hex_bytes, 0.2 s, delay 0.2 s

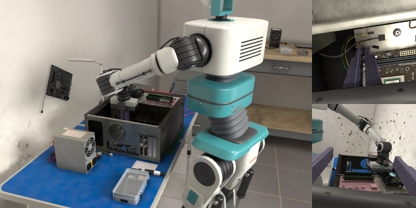R 120 386 1605, -49 0 -87, -87 0 49, 128. L -145 697 1391, 2 100 8, 94 1 -33, 6. Base. Camera 739, 0 38 93, 100 -1 0

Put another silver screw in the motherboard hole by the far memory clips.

8008008008008008000007F57FF822800800800F65800800800
